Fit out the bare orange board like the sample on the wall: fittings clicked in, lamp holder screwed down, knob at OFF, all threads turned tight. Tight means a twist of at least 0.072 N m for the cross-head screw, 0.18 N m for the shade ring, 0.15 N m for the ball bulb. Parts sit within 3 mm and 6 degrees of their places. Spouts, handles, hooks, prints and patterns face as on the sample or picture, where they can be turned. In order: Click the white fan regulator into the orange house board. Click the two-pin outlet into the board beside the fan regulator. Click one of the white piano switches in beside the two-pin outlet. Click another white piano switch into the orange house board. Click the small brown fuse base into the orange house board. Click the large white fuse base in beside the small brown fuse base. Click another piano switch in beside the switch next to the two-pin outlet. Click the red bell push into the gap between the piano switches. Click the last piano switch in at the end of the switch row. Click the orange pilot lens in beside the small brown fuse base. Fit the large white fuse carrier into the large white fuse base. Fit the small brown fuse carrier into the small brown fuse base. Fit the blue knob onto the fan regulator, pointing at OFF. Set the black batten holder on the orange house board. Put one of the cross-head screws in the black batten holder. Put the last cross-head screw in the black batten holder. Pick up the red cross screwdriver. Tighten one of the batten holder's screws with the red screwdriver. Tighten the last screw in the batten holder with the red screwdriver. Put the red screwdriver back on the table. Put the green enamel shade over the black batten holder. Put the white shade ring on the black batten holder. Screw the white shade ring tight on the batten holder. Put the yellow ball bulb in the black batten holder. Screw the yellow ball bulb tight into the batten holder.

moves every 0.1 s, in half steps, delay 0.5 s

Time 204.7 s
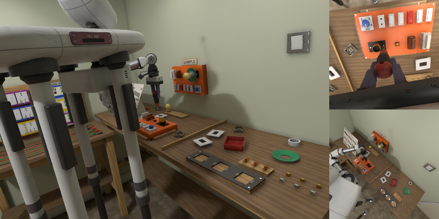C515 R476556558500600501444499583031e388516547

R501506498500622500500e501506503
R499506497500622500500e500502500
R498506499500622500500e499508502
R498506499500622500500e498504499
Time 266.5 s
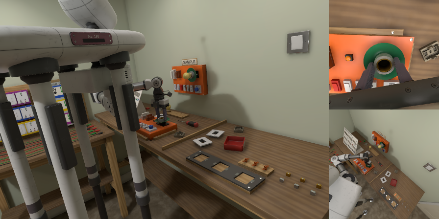C515 R480590552500600501560501420045e390542553

R500500500500498500510
R500500500500498500508
R500500500500500500500
hold
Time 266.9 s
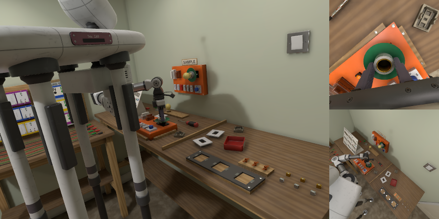C515 R480590552500600501517501401045e390542553

hold
hold
R500500500500496500500
R500500500500460500500
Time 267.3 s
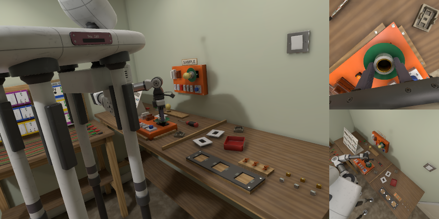C515 R480590552500600501518501402045e390542553

R500500500500414500500
R500500500500388500500
R500500500500382500500
R500500500500380500500
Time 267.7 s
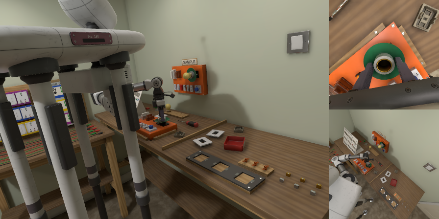C515 R480590552500600501518501402053e390542553

R500500500500378500500e498490499
R500500500500378500500
R500500500500380500500
R500500500500380500500
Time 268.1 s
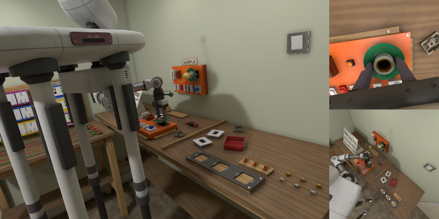C515 R480590552500600501571501430053e390540553

R500500500500380500500
R500500500500380500500e496488498
R500500500500380500500
R500500500500380500500
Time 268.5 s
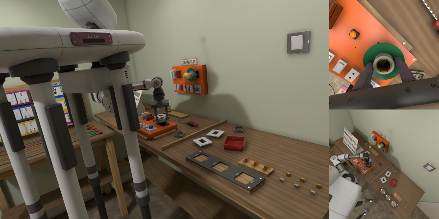C515 R480591552499600501599500511053e390538553

R500500500500380500500
R500500500501380498500
R500498500501380498500e495488496
R498500499500378500500
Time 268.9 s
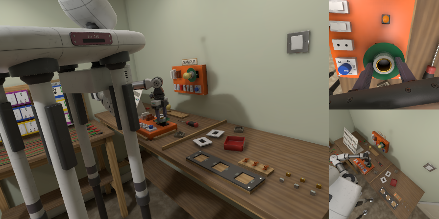C515 R480591552499600501556500583053e390534552

R500500500500378500500
R500500500500380500500
R500500500500380500500
R500500500500380500500
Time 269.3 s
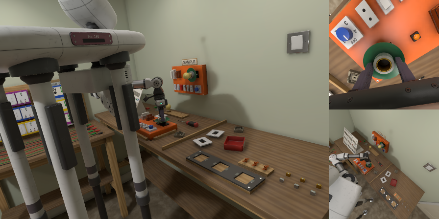C515 R480590552500600501472499596053e390530552

R500500500500380500500
R500500500500380500500
R500500500500380500500e504478495
R500500500500380500500
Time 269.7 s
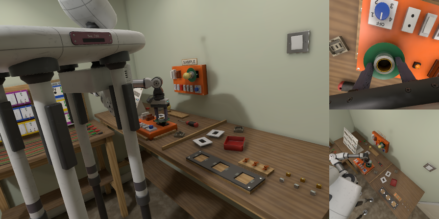C515 R480590552500600501408500539053e390526551

R500500500500382500487
R500498500500418500500
R500500500500466500500
hold
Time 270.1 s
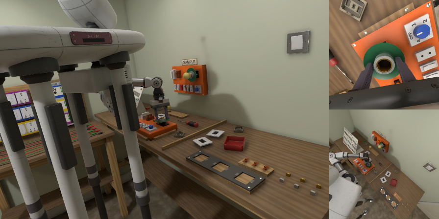C515 R480590552500600501411500454053e390520550

hold
hold
R500500500500500500495
hold
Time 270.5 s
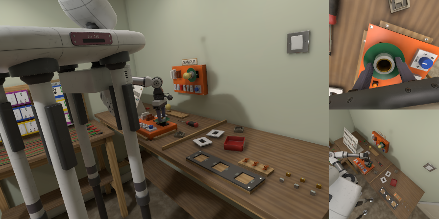C515 R480590552500600501461501408045e391515549

hold
R500500500500546500500
R500500500500594500500
R500500500500616500500e492534508
R500500500500616500500
R500500500500616500500
R500500500500616500500
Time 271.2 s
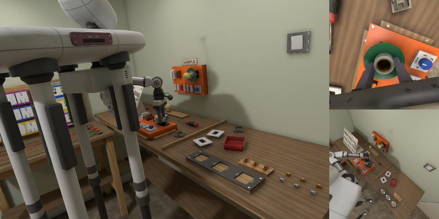C515 R480590552500600501458501409044e391515549

R500500500500616500500
R500500500500616500500
R500500500500618500500e500526504
R502500501500618500500
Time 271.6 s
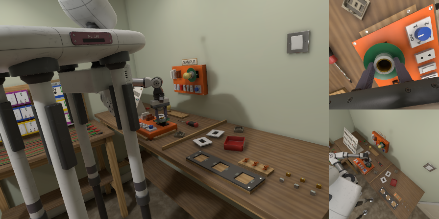C515 R480590552500600501405500469044e390521550

R502500501500616500500
R502500501500616500500
R502500501500616500500
R502500501500616500500e500526504
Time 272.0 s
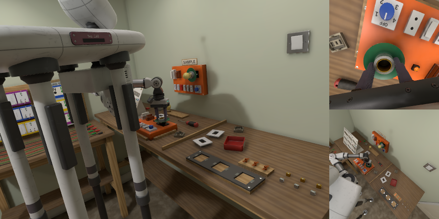C515 R479590552500600501420499560044e389527551

R502500501500616500500
R502500501500618500500
R502500501500618500500
R502500501500616500500
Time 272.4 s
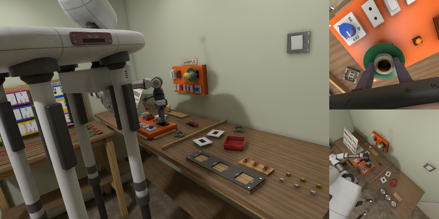C515 R479591552500600501482499598044e389530551

R500500500500616500500
R500500500498616499500
R500500500498616499500
R500500500500618500500
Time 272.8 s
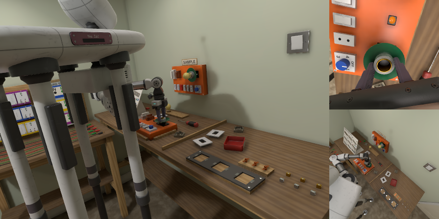C515 R479591552499600501570500572044e390535552

R500500500500618500500e499518502
R500500500500612500500
R500500500500590500500
R500500500500566500500
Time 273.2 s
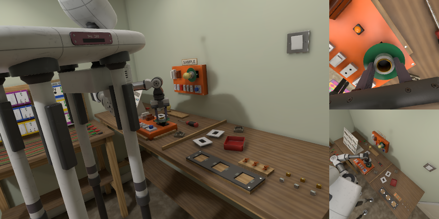C515 R479591552500600500600500506044e390537552

R501500498500542500500
R500500500500526500500
R500500500500514500500
hold
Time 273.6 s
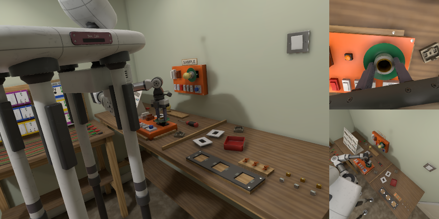C515 R480591552500600500573501432044e390540553

hold
R498500499500504500510
R498500499500504500509
R500500500500502500500
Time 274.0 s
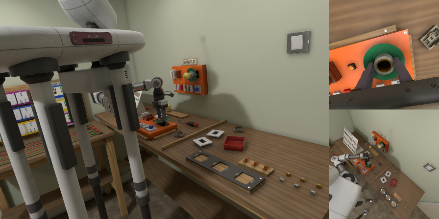C515 R480591552500600501553501415045e390541553

hold
hold
hold
hold
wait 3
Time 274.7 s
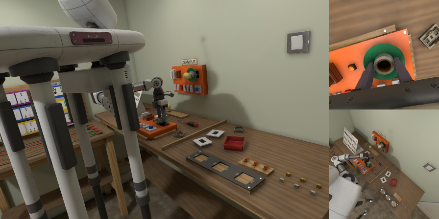C515 R480591552500600501552501415045e390541553

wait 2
R498476504500482500500
R500454511500458500505
R500456522503426499500
R499470532503402499500
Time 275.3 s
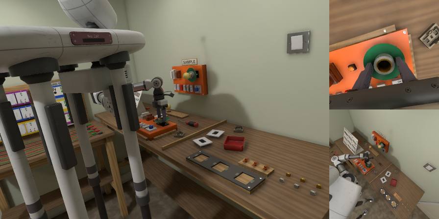C515 R480591552500600501552501414054e390541553

R501480539501388498500
R500486541501384498500
R500492541502384501500
R500492541502384501500
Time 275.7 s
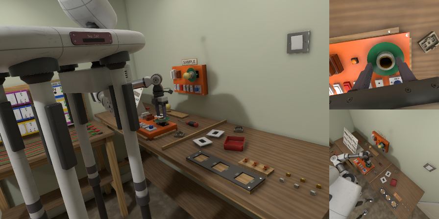C515 R480585554500600501568501427054e390538553

R499492543504384502500e510478502
R498494545504386502500e512480503
R500496546502386501500
R500496546502384501500
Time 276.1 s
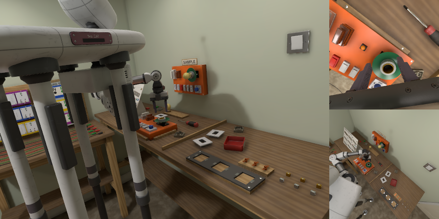C515 R479581562500600502600500499059e390531552

R500496546501384503500
R502498546501384503500
R502498551501384503500
R502498551501386503500
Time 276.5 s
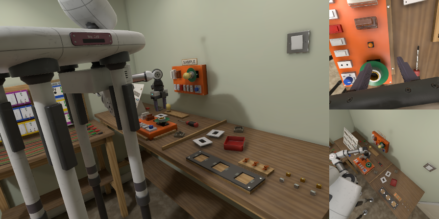C515 R479579571497600503567500574059e392526552

R503498554499386502500
R505500554499384502500
R505500559499384502500
R506500561499386502500
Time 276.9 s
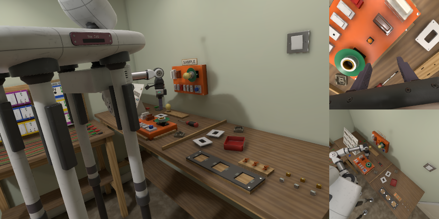C515 R479579581495600500489500599059e396521553

R509500567497386501500
R509502571497384501500
R512504579498384499500
R515504587498386499500
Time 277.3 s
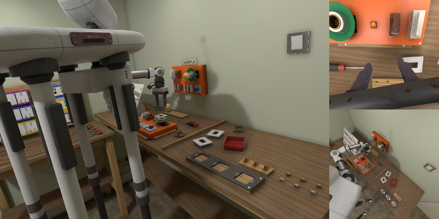C515 R480578592496600494418500557059e401517555

R519504599498386499500
R524508608499390497500
R529510610499408497500
R532512609499426497500
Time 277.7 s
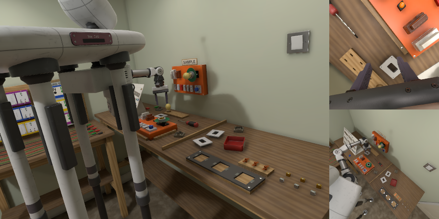C515 R482578607502600491403500477059e408516557

R531514591501446498500
R527516564503468499500
R517512536503486499500
R507510514
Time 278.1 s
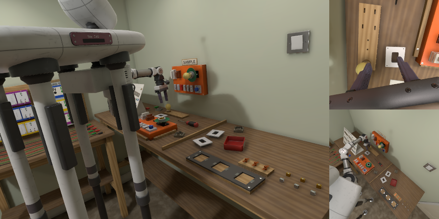C515 R486579628511599494450500414059e420518562

R500506504
hold
hold
R501504498
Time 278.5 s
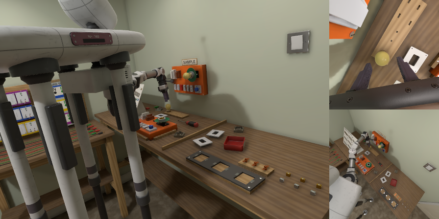C515 R492582645514599497481500402059e442527565

R500518500
R498536499
R500554500
R500560500
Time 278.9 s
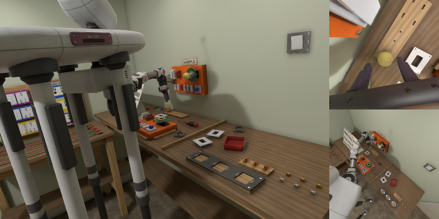C515 R492583646514599498482501402059e445528565

R501550498
R500534500
R500516500
hold
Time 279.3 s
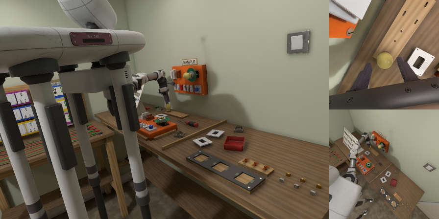C515 R492589646514599498482501402059e444531566

hold
R500500500500500500480
R500500500
hold
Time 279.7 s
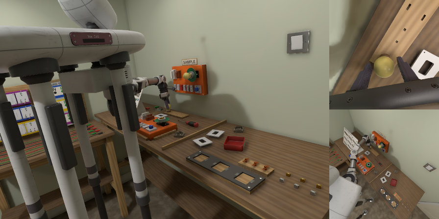C515 R492597646514599498482501402059e444535566

hold
hold
hold
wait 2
R500472500
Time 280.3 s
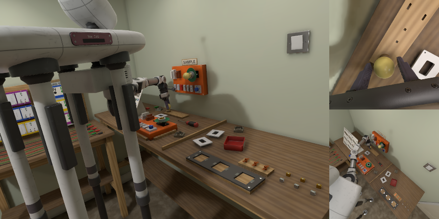C515 R492597646514599498482501402053e444535566

R498442495
R492422473
R485418444
R479426417
R478442393
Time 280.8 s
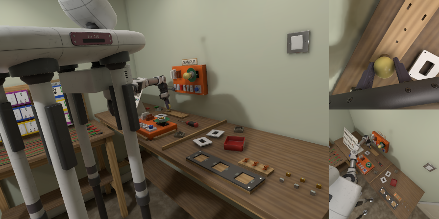C515 R492597646514599498482501402043e444535566

R479460376
R480470368e398458459
R482478364e404478459
R484482365e413502465
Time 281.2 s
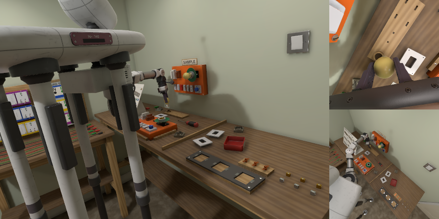C515 R490581638514599499482502402043e434525565

R484486363e424500463
R486490364e435488459
R487494362e445488461
R487498362e448508469
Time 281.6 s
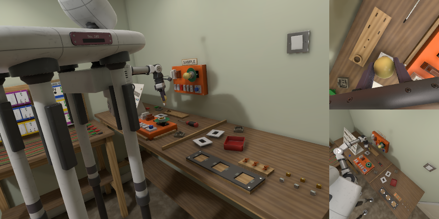C515 R486573612514599499482502402043e411511557

R489506367e455510472
R491512374e466498472
R494520402
R495524439
